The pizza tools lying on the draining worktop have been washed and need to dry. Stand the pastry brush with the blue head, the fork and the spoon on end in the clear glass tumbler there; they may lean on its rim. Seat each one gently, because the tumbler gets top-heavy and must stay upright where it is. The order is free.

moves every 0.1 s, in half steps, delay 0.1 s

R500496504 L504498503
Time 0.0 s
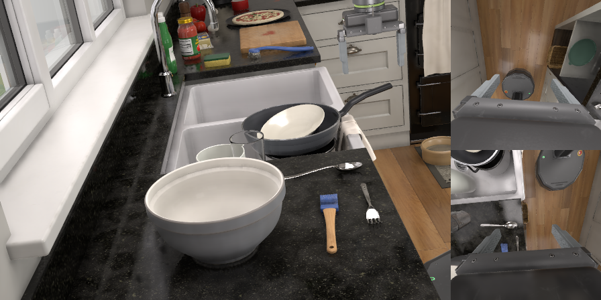C524 R569612584500600500600500499110e529532640 L654622514500600500400500501110e688593574

R501490506 L504492503
R501478506e500480500 L502478504e500476496
R500462504e498470501 L504464503e499460498
R501454506e498462501 L503456505e501452497
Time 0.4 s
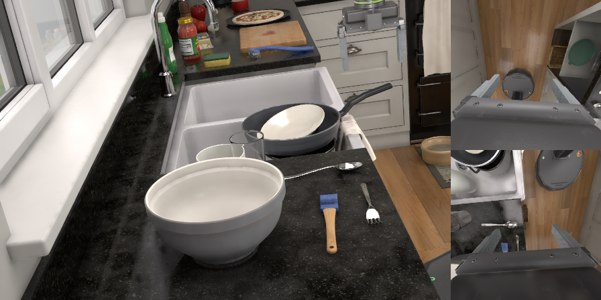C524 R569608584500600500600500499110e529527640 L654617514500600500400500501110e688589574

R501460506e497470504 L503462505e501456497
R501472506e497482504 L502474504e501468497
Re498496501
hold
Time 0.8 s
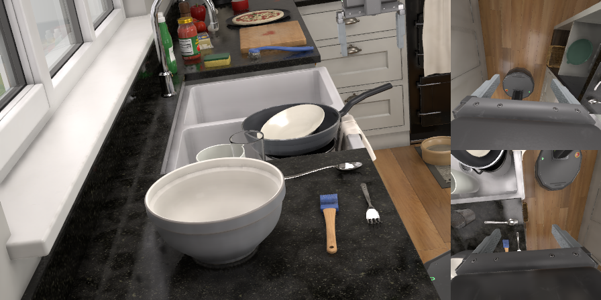C524 R569602585500600500600500499110e529522640 L654611514500600500400500501110e688583574

R500498504
R500496504
hold
R498500501498500501500e488542513 L504498504
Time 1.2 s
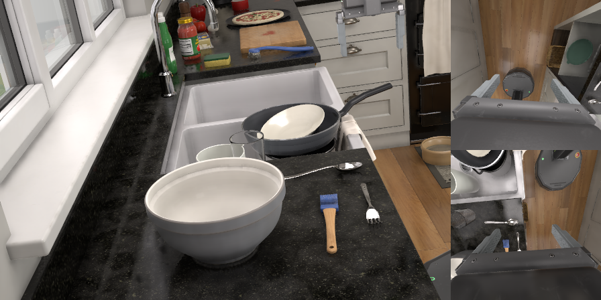C524 R569602584500600500600500499110e529521640 L654612514500600500400500501110e688583574

R494510488494500501500e478622518
R488522472487500502500
R483532453482502505500
R479540437479504506480
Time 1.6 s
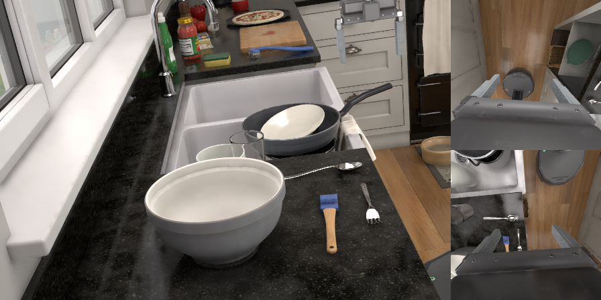C524 R567606579499600494600501499110e526540642 L654612514500600500400500501110e688583574

R475550421475508508500
R470556410475512508460
R468560406484514508460
R468566406496512504460
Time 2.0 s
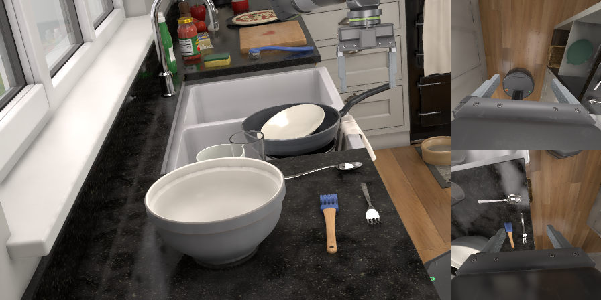C524 R561618561494597477600504492082e532576639 L654612514500600500400500501110e688583574

R471570412508508498467
R473568420520504495480
R478564435524498495500
R484558450523492493500
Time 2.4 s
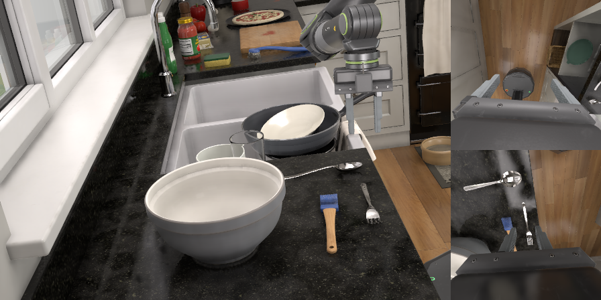C524 R554635540496599490599503488040e552601616 L654612514500600500400500501110e688583574

R489546465517492494500
R491534478512494496500
R495518489
hold
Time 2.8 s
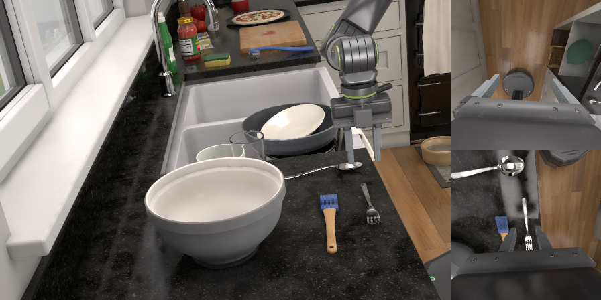C524 R552644533500600500600500493040e559602606 L654612514500600500400500501110e688583574

hold
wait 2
R502496504
hold
R503496505
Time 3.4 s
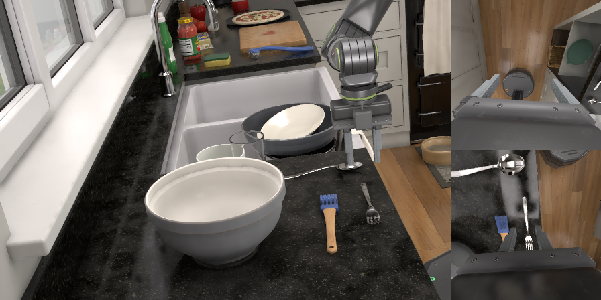C524 R552644534500600499600500493040e558602606 L654612514500600500400500501110e688583574

hold
hold
hold
R502516499500498500500
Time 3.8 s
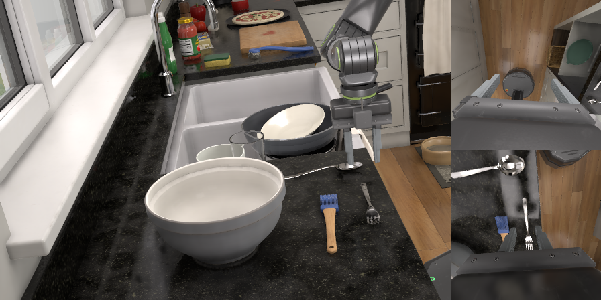C524 R552644534500600499600500493040e558602607 L654612514500600500400500501110e688583574

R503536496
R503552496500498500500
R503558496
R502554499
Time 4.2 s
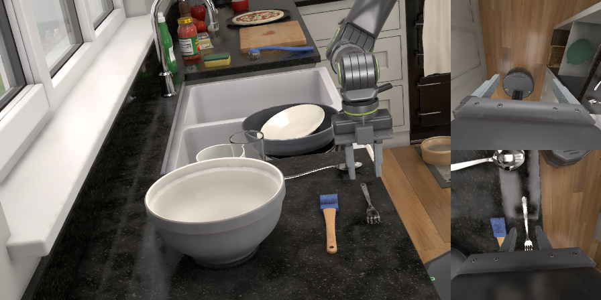C524 R552655532500600500600500494040e562605606 L654612514500600500400500501110e688583574

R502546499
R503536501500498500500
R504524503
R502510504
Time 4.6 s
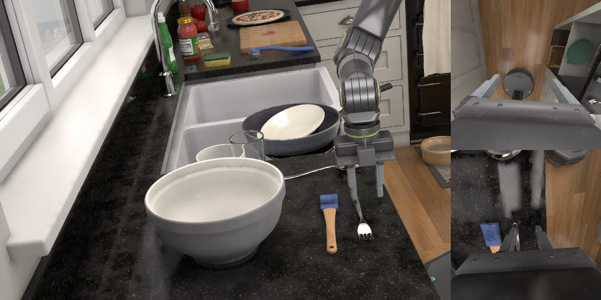C524 R552663532501600500600499495040e565607605 L654612514500600500400500501110e688583574

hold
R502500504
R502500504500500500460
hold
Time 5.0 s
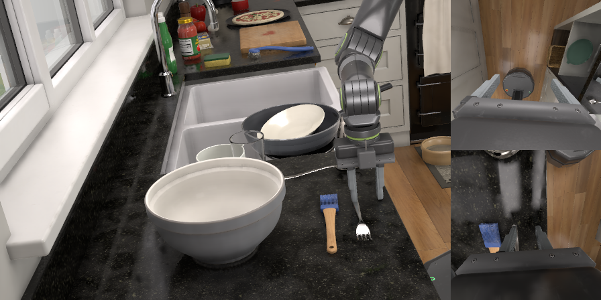C524 R552664532500600500600500495040e566607605 L654612514500600500400500501110e688583574

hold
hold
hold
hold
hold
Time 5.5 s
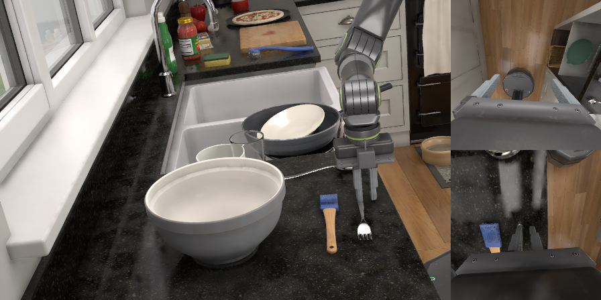C524 R552664532500600500600500495009e566607605 L654612514500600500400500501110e688583574

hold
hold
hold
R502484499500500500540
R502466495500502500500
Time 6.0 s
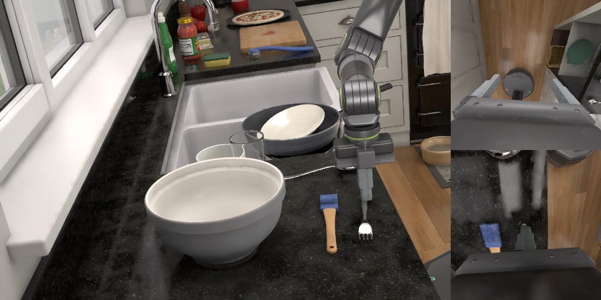C524 R552663532500600500600500495000e565607605 L654612514500600500400500501110e688583574

R498450483500508500500
R494444474500512500500
R489444465498516501500
R489450461500516500500
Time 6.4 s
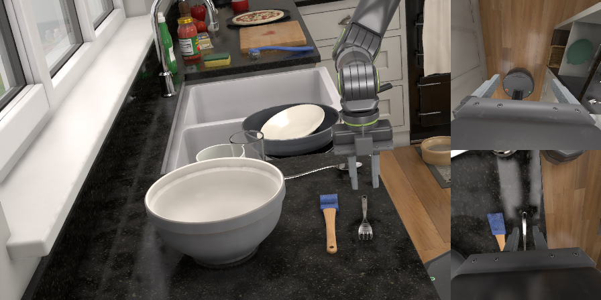C524 R551653527500600500599500489036e564604601 L654612514500600500400500501110e688583574

R491460464500512500500
R493470472
R497484486500502500500
hold
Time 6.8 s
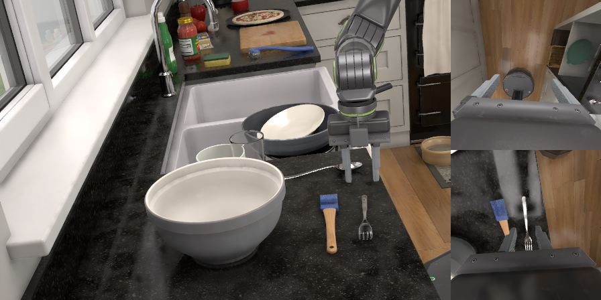C524 R548646519500600500598500481040e564597592 L654612514500600500400500501110e688583574

hold
hold
R502496504
hold
R502506504
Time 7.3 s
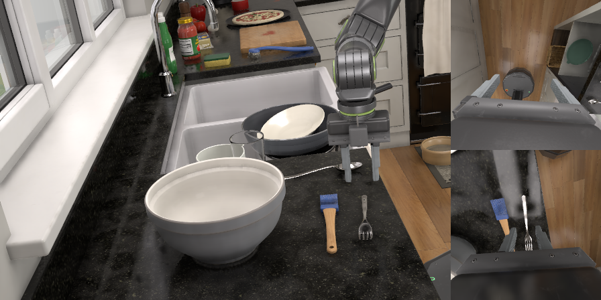C524 R548646519500600500598500481040e564596591 L654612514500600500400500501110e688583574

R502524504
R503542505
R502550504498498501500
R502550504
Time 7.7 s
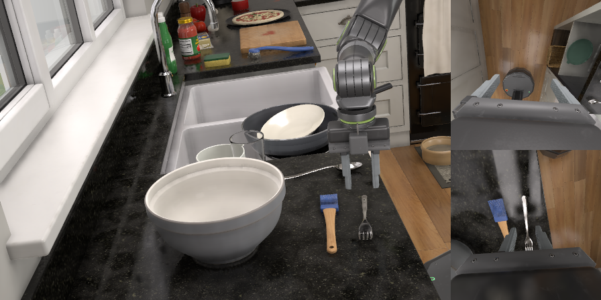C524 R548651519500600500598500481040e566598591 L654612514500600500400500501110e688583574

R502546504500498500500
R502536504
R504526503
R504514504
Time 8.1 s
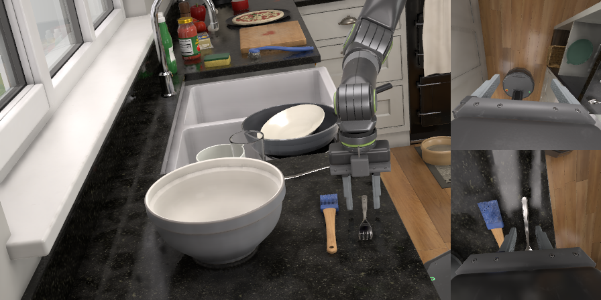C524 R548663519501600500598499483040e569599590 L654612514500600500400500501110e688583574

hold
R502498504
hold
R502496504500500500460
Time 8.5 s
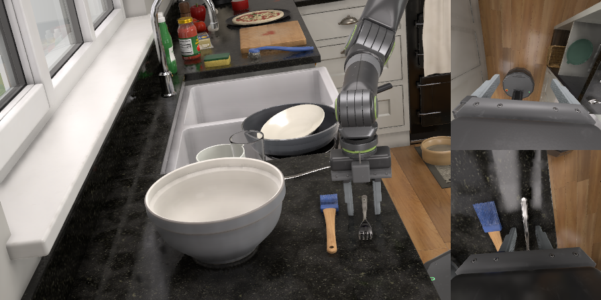C524 R548664519500600500598500483040e569599590 L654612514500600500400500501110e688583574

hold
hold
hold
hold
hold
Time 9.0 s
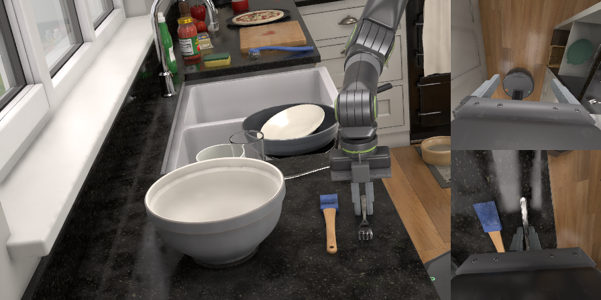C524 R548664519500600500598500483009e569599590 L654612514500600500400500501110e688583574

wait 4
R504496504
hold
hold
hold
R502480504498500505500
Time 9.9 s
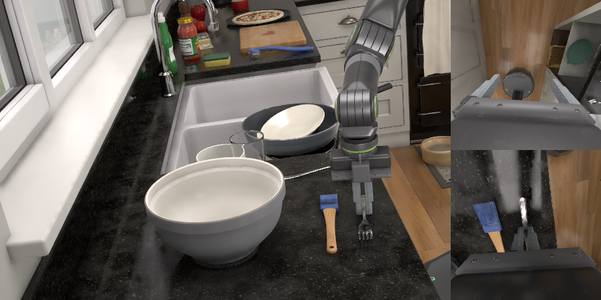C524 R548664520500600500598500483008e569600590 L654612514500600500400500501110e688583574

R498462510499498512500
R490450530502496526500
R481442550505494540500
R471432566508488552500
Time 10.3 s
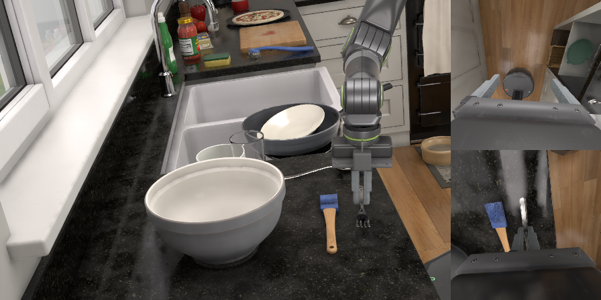C524 R546656523486599500598514485008e568604598 L654612514500600500400500501110e688583574

R459422579513480561500
R450420583518472563500
R443420583524466562500
R438422576532462558500
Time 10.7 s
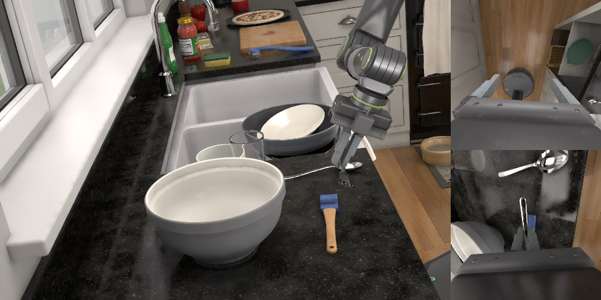C524 R536640540444583502583556505008e566611613 L654612514500600500400500501110e688583574

R437424570535460556500
R435430562537456551500
R434434556540454545500
R433436550543452541500
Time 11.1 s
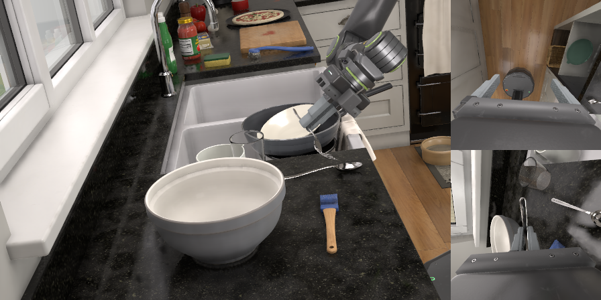C524 R522624554416554497548576544008e559611630 L654612514500600500400500501110e688583574

R433442545545450536500
R434448538547450530500
R434454533548448527500
R435460531548448523500
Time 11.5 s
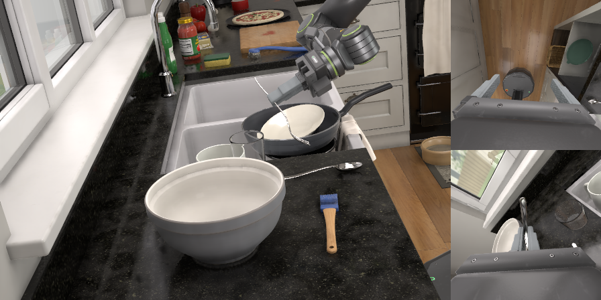C524 R506612563409535478504561579008e541593650 L654612514500600500400500501110e688583574

R436466528549448518500
R437474523550450515500
R443482520547454512500
R454492516541460506500
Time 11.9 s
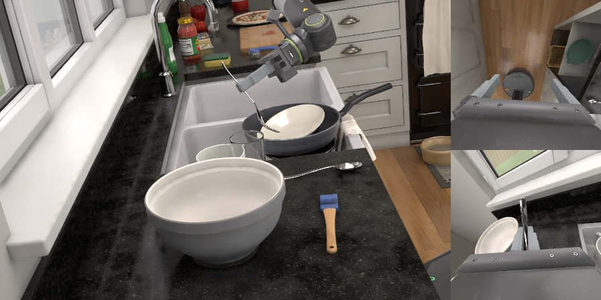C524 R491607568417535456463526589008e527552659 L654612514500600500400500501110e688583574

R466502513536466504500
R478510514529474503500
R485512514521482501500
R493506513511490499500
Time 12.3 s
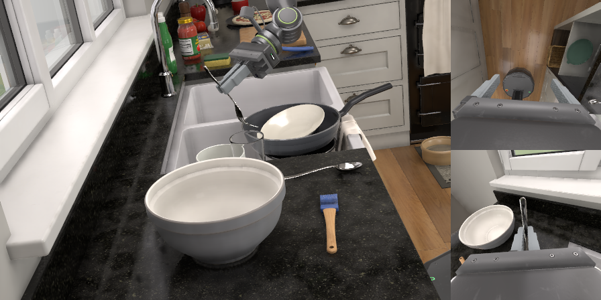C524 R484609570428545447442503581008e527531650 L654612514500600500400500501110e688583574

hold
R504492507
hold
R503494505501500502508
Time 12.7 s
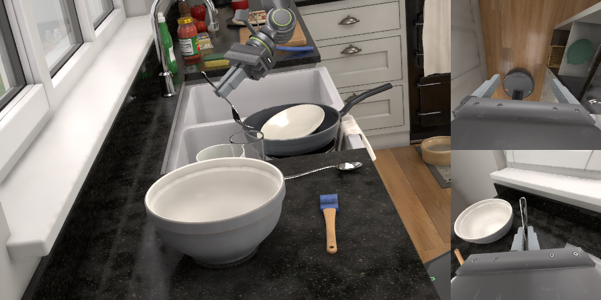C524 R484610571430547446440501580008e527529650 L654612514500600500400500501110e688583574

R500508509
R498522514
R499534516
R501542515
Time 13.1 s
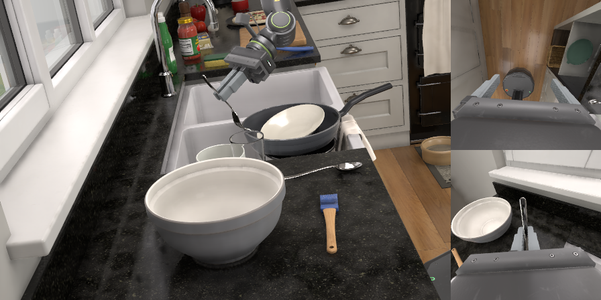C524 R483613572429547447440500580008e527538656 L654612514500600500400500501110e688583574

R504548512
R504550512
R504546512
R504540512
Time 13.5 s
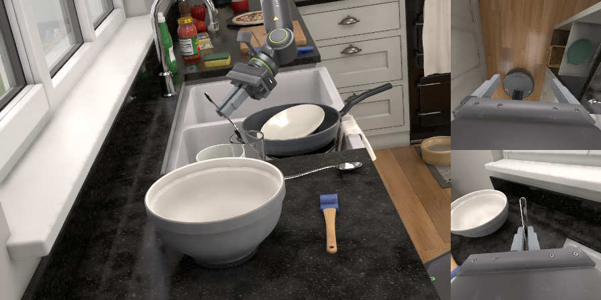C524 R483626574429547447440500580009e530562666 L654612514500600500400500501110e688583574

R502534513
R501528511
R502522508
R503514505
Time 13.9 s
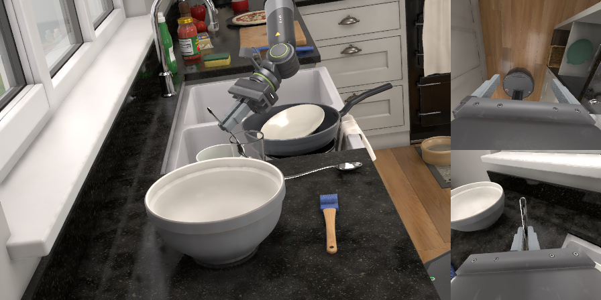C524 R483633576429547447440500580009e533570668 L654612514500600500400500501110e688583574

R503506505
hold
hold
R504496503500500500516
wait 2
